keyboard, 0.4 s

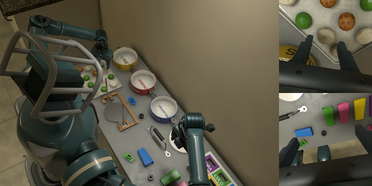R 206 967 461, 1 100 0, 50 0 -87, 110. L -156 1151 1058, 0 100 0, -92 0 39, 49. Base. Camera 1214, 3 80 60, 100 -4 0

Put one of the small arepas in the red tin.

L> f4 w2
